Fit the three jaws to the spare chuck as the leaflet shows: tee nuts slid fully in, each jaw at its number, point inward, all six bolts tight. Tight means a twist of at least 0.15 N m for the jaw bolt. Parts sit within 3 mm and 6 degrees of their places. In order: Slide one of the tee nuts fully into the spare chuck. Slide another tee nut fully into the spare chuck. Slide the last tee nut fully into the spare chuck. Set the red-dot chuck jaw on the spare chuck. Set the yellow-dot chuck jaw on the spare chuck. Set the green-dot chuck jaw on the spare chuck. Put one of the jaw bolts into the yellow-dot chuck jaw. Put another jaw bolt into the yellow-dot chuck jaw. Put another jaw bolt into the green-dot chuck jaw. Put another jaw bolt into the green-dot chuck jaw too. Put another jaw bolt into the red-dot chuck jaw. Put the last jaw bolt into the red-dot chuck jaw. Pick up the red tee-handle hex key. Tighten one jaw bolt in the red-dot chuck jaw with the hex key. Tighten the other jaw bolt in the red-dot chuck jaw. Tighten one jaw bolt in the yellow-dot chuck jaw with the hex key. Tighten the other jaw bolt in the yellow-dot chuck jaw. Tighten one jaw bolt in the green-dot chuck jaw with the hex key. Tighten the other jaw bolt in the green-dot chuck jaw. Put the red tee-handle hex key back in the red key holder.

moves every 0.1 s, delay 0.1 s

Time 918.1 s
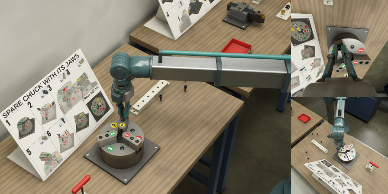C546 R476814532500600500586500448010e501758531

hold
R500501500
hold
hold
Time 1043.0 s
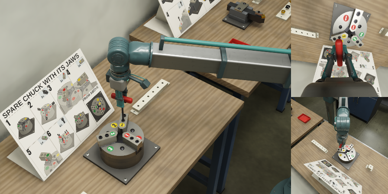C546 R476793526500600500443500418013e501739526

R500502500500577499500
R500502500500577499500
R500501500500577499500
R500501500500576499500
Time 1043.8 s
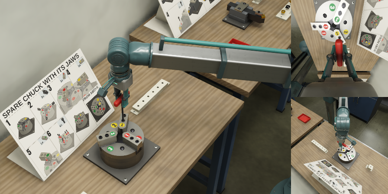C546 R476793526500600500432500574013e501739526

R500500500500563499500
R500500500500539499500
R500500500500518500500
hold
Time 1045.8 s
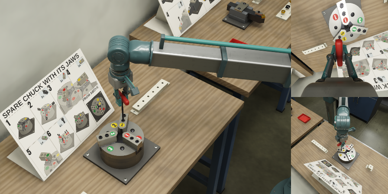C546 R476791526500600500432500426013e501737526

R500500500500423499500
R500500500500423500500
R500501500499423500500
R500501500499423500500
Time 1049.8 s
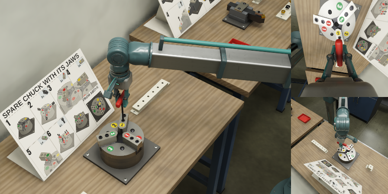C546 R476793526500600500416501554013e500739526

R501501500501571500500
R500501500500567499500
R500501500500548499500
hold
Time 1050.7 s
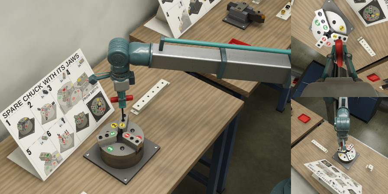C546 R476793526500600500483500599013e501739526

R500493500500496500500
R500492500500476500500
R500494500499452500500
R500498500499434500500
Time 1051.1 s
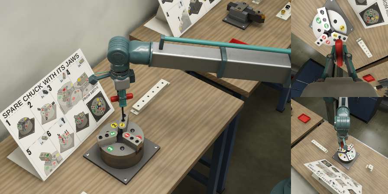C546 R476791526500600500469500595013e501738526

R499501500500427500500
R500500500500424500500
R500500500500424500500
R500500500499423500500
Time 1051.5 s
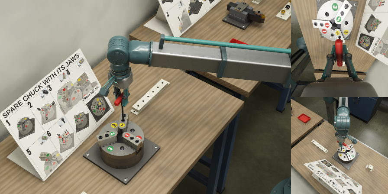C546 R476791526501600500404500529013e500738526

R500500500499424500500
R500500500499423500500
R500500500500423500500
R500501500500423500500
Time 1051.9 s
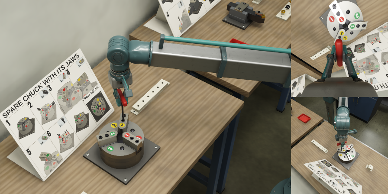C546 R476791526501600500418500443013e500738526

R500501500500424500500
R500500500500424500500
R500500500499423500500
R500500500499423500500
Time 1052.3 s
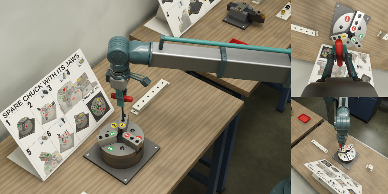C546 R476792526501600500481500402013e500738526

R500500500499423500500
R500500500500424500500
R500500500500424501500
R500500500500423501500
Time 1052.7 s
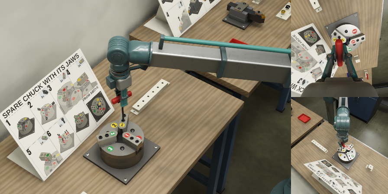C546 R476792526501600500573500432013e500738526

R500500500500423500500
R500500500500423500500
R500500500500423500500
R500500500500423500500
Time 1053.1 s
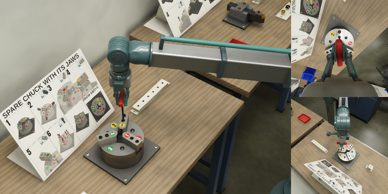C546 R476792526500600500599500515013e500738526

R500501500500428500500
R500502500500448500500
R500503500
R501503500
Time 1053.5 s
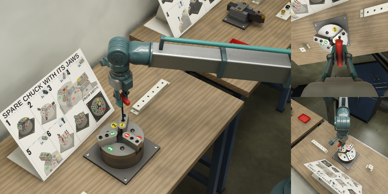C546 R476792526500600500569500573013e501738526

R501503500500501500500
R501502500500522500500
R500502500500545499500
R500501500500561499500
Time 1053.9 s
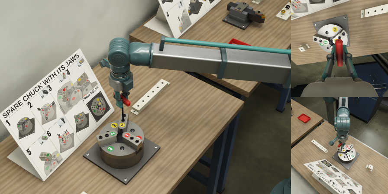C546 R476793526500600500582500558013e501739526

R500500500500568499500
R500500500500570500500
R501501500500571500500
R501501500500571500500
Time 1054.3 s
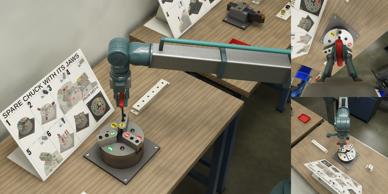C546 R476793526500600500598500481013e501739526

R500501500500571499500
R500501500500570499500
R500501500500570499500
R500501500500571500500
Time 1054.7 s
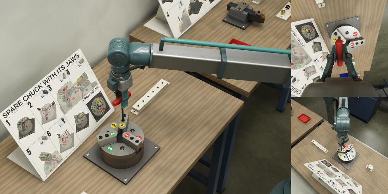C546 R476793526500600500561500421013e501739526

R500501500500571500500
R500501500500571499500
R500501500500571499500
R500501500500571499500
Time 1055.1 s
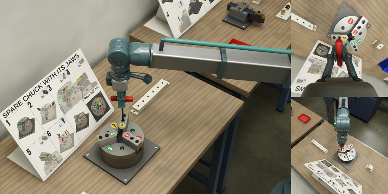C546 R476793526500600500473500404013e500739526

R501502500500571500500
R501502500500571500500
R500502500500571500500
R500501500500571499500
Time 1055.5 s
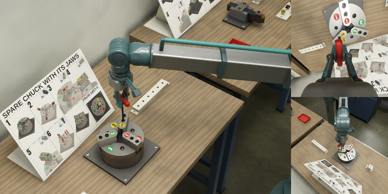C546 R476794526500600500411500455013e501740526

R500501500500571499500
R500501500500571499500
R500501500500570499500
R500501500500570499500
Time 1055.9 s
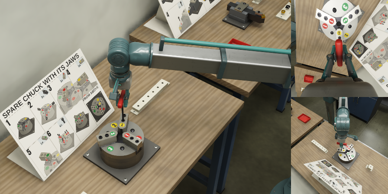C546 R476794526500600500407500536013e501740526

R500501500500571500500
R501501500501571500500
R501501499501567500500
R500501500500548499500
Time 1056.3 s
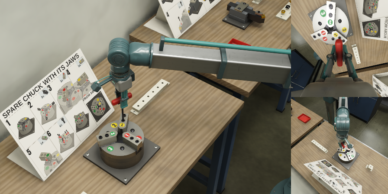C546 R476794526500600500462500593013e501740526

R500501500500526499500
hold
hold
hold
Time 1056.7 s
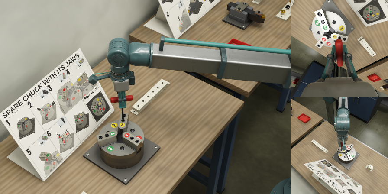C546 R476794526500600500484500599013e501740526

hold
R500497500
R500493500500495500500
R500493500500475500500
R501494500500451500500
R500498500500434500500
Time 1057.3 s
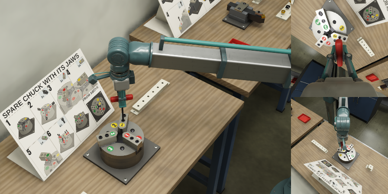C546 R476792526500600500476500597013e501738526

R500500500499426500500
R500500500499424500500
R500500500500424500500
R500501500500424500500
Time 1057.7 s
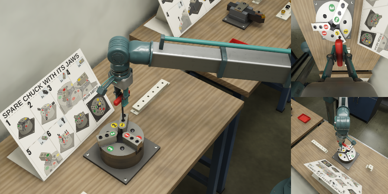C546 R476792526500600500413500550013e501738526

R500501500500423500500
R500500500500423500500
R500500500500423500500
R500500500500424500500
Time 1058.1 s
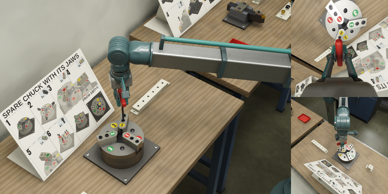C546 R476792526500600500412500453013e501738526

R500500500500424500500
R500500500500423500500
R500500500500423500500
R500500500500423500500
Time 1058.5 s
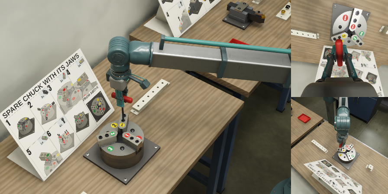C546 R476792526500600500481500402013e501738526

R500500500500423500500
R500500500500423500500
R500500500500423500500
R500501500500424500500
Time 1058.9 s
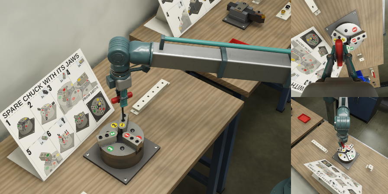C546 R476792526500600500565500424013e501738526

R500501500500424500500
R500500500500424500500
R500500500500423500500
R500500500500423500500
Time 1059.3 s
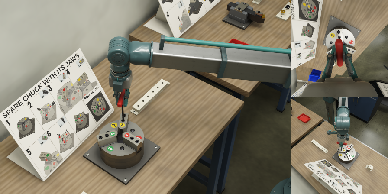C546 R476792526500600500600500503013e501738526

R500501500500427500500
R500502500500448500500
R500503500500472500500
R500503500
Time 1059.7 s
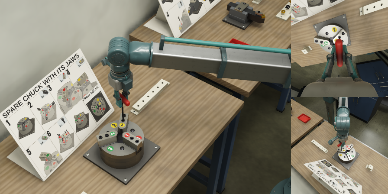C546 R476793526500600500571500571013e501739526

R500503500500501500500
R500503500500524499500
R500502500500549499500
R500500500500566499500
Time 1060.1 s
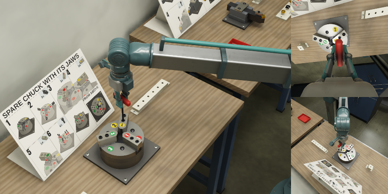C546 R476794526500600500578500563013e501740526

R501500500500574500500
R501500500500576500500
R501500500500576500500
R500501500500576499500
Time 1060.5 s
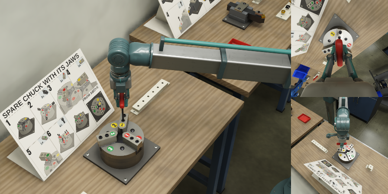C546 R476794526500600500599500483013e501740526

R500501500500577499500
R500501500500577499500
R500501499500577499500
R500501499500576500500
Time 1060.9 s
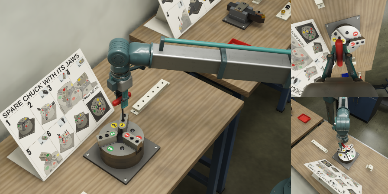C546 R476794526500600500549500413013e501740526

R500501499500576500500
R500501500500577500500
R500501500499577500500
R500501500499577500500
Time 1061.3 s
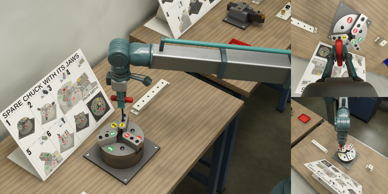C546 R476794526500600501462500407013e501740526

R500502500499576500500
R500502500500576499500
R500502500500577499500
R500502500500577499500
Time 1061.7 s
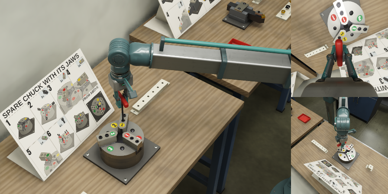C546 R476794526500600500404500471013e501740526

R501502500500577500500
R501502500500577500500
R501502500500577500500
R500502500500578499500
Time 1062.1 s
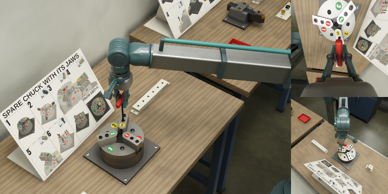C546 R476794526500600500417500556013e501740526

R500502500500574499500
R500502499500553499500
R501502499500529500500
hold
